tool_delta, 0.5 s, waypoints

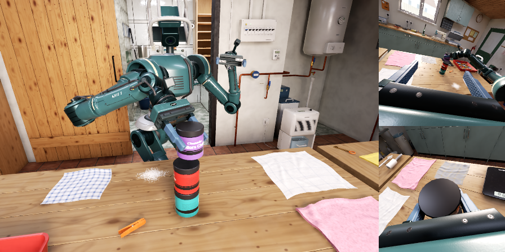R 5 229 480, 55 57 -61, -74 0 -67, 66. L 188 83 988, -17 7 -98, -98 -10 16, 110. Camera 457, 0 37 93, 100 1 0

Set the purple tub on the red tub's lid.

R491509498499500500490 L500500500
